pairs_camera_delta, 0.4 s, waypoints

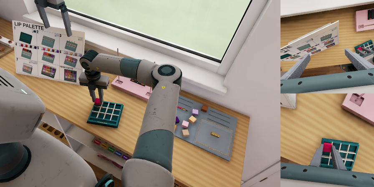R -221 33 964, -6 66 75, 99 16 -6, 28. L -398 -311 894, -6 65 75, 89 38 -26, 128. Base. Camera 813, 6 -65 -76

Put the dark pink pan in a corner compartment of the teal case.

R: position x=-2 y=+9 z=+10 rotation rx=+0.0 ry=+0.0 rz=+0.0 grip=-28 | L: position x=+0 y=+0 z=+0 rotation rx=+0.0 ry=-0.1 rz=+0.1 | base forward=+0 left=+0 turn_left=+0.0
